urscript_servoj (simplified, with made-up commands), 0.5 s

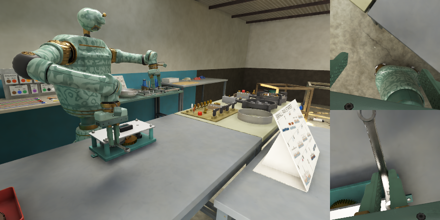R joints 71 68 -79 85 -127 89 23, 475 -468 99, 5 -3 -100, -52 -86 0, 12. L joints 86 56 -80 123 111 -109 97, 434 228 220, 20 -1 -98, -8 -100 0, 110. Torso joints 372. Base. Camera 820 -1039 399, -24 93 -26, 97 25 1
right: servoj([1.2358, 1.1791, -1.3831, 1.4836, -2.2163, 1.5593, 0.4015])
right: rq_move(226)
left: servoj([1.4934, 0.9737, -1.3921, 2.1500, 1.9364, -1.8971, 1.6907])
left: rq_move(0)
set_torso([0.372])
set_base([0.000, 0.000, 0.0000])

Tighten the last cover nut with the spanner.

right: servoj([1.1334, 1.2833, -1.2966, 1.5676, -2.2481, 1.5938, 1.1663])
right: rq_move(254)
left: servoj([1.4938, 0.9763, -1.3917, 2.1535, 1.9365, -1.8971, 1.6917])
set_base([0.000, 0.000, -0.0003])
